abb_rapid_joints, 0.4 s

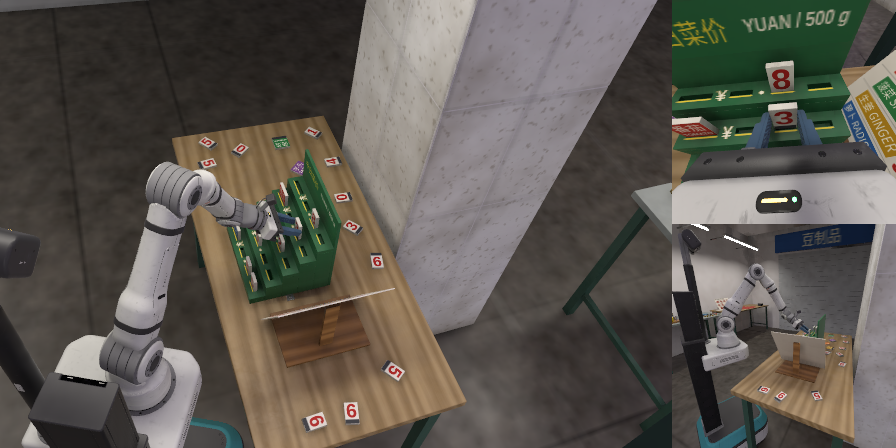R joints 15 30 120 -109 42 -34, 582 -288 196, 38 -76 -53, -89 -45 0, 37. Torso joints 478. Base. Camera -536 -404 1572, 64 0 -77, 13 -99 11
MoveAbsJ [15.3,30.1,119.6,-109.4,42.0,-34.2], vmax, fine, tool0;
g_MoveTo 36.7;
Set_torso [478.0];
Set_base [0.0,0.0,0.0];

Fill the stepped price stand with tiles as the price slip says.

MoveAbsJ [15.2,31.7,119.7,-111.2,42.5,-31.8], vmax, fine, tool0;
g_MoveTo 1.2;
